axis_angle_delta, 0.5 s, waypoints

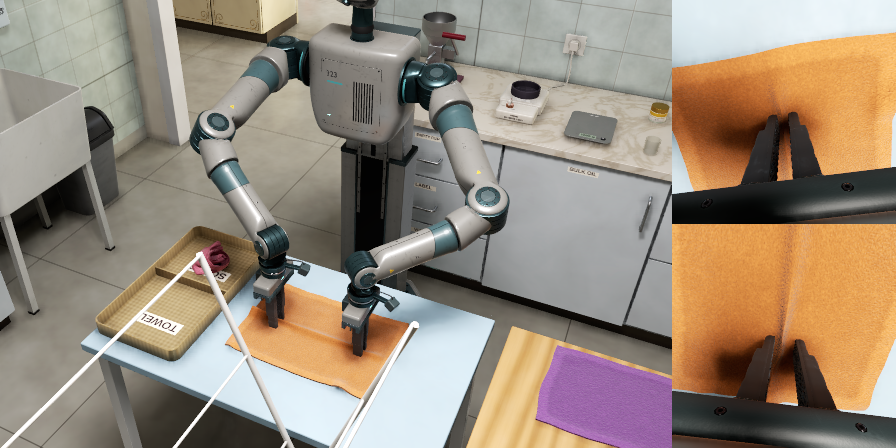R 655 32 816, 0 0 -100, 100 0 0, 24. L 654 275 816, 0 0 -100, 100 0 0, 13. Base. Camera 1766 738 2092, -73 -35 -59, -43 90 0

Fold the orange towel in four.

right position: -0.1 0.4 -0.2; rotation: -0.99 0.15 -0.02 0.2; gripper: 0.5
left position: 0.0 0.5 -0.2; rotation: 0.89 0.05 -0.45 0.1; gripper: 0.7
base: 0.0 0.0 0.0
